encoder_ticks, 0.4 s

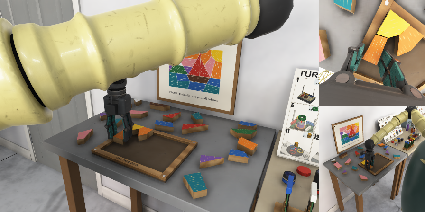R joints 108 39 59 123 -89 -66 -110, 596 -99 39, 0 0 -100, 17 -98 0, 50. Torso joints 652. Base. Camera 0 -597 455, 81 45 -38, 48 -87 -1
3277,2494,2719,3445,1040,1296,792,50,652,0,0,2048

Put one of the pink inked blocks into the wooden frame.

3301,2471,2749,3454,1083,1271,788,56,652,0,0,2048
